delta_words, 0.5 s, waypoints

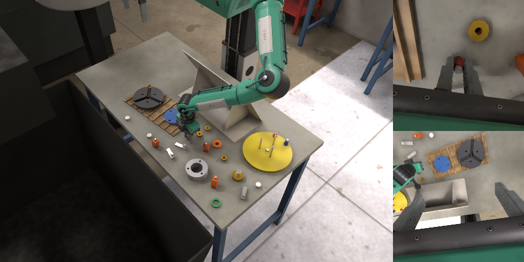R -232 623 1110, 0 100 0, -65 0 76, 110. L -43 1142 935, 0 100 0, 65 0 -76, 16. Base. Camera 2023, 0 76 65, 100 1 0

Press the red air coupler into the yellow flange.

R right 0 L right 44 up 73 near 25 tipaway 0 close 16 B500500500
